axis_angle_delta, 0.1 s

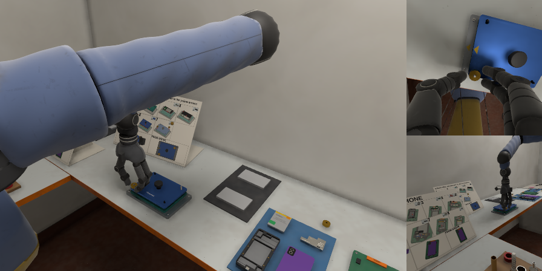R 577 -73 62, 0 -1 -100, -5 -100 1, 32, tips 0 -28 177, 15 26 178, -15 27 178. Base. Camera -61 -608 695, 82 34 -47, 40 -91 4

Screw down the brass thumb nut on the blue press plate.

position: 0.0 0.0 0.0; rotation: 0.06 0.02 1.00 2.0; gripper: 3.2; thumb: 0.0 -0.1 0.0; index: 0.0 0.0 0.0; middle: 0.0 0.0 0.0
base: 0.0 0.0 0.0
